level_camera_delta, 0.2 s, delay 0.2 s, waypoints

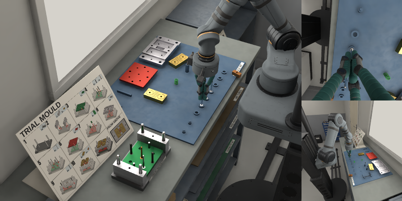R 203 1270 1425, 0 100 0, -90 0 -44, 4. Base. Camera 1331, 0 67 74, 100 1 0

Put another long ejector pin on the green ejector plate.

R499487498501500501496 B500500500
